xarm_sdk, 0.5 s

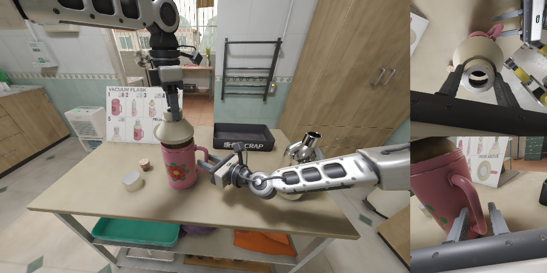R 491 49 104, 59 78 -21, 79 -61 0, 34. L 486 140 287, 0 0 -100, -88 -47 0, 53. Base. Head 6 33. Camera 129 10 444, 83 9 -55, 11 -99 0
right.set_servo_cartesian([491.0, 48.9, 104.1, 179.8, -78.1, 52.8])
right.set_gripper_position(263)
left.set_servo_cartesian([486.4, 139.9, 287.3, 179.9, -0.2, -61.9])
left.set_gripper_position(406)
base.move(0.0, 0.0, 0.0)
head.move(6.1, 33.2)

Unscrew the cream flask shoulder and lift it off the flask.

right.set_servo_cartesian([486.2, 42.5, 107.3, 178.8, -77.9, 53.8])
right.set_gripper_position(310)
left.set_servo_cartesian([484.3, 184.1, 363.3, 179.9, -0.1, -62.1])
left.set_gripper_position(306)
base.move(-0.1, 0.0, 0.0)
